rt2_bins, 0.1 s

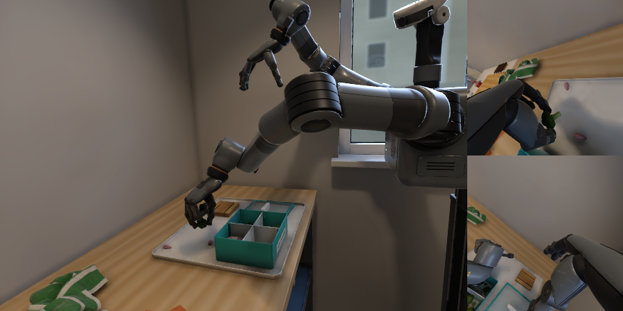R 503 51 477, 0 0 -100, 100 0 0, 96, tips 17 -13 122, 29 106 123, 6 107 125, -18 107 121. L 645 248 88, -6 1 -100, -69 -72 4, 13, tips 16 -26 123, 25 -67 125, 6 -44 66, -13 -41 58. Base. Camera 271 928 427, 35 -92 -19, -94 -35 -6

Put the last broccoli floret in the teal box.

0 128 128 128 128 128 128 0 128 128 128 128 128 128 128 128 128 128 128 128 116 117 133 129 131 139 255 128 128 128 128 128 128 128 128 128 128 128 128 128 128 128
